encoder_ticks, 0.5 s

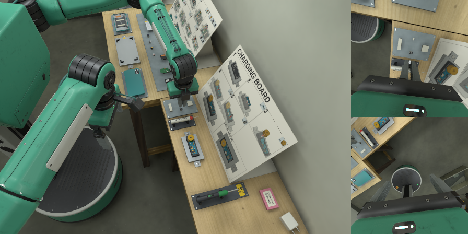R joints 110 40 -87 114 -70 98 -104, 480 -144 295, 0 0 -100, 0 -100 0, 110. L joints 94 27 -104 86 94 -79 -10, 649 121 78, 0 1 -100, 93 38 0, 6. Torso joints 579. Base. Camera 689 -462 876, -6 54 -84, 99 13 2
3296,2507,1060,3351,1256,3164,865,110,3119,2358,869,3025,3118,1152,1934,6,579,0,0,2048

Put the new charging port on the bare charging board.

3291,2509,1056,3356,1249,3157,867,110,3089,2127,885,2794,3103,1149,1943,4,586,0,0,2048
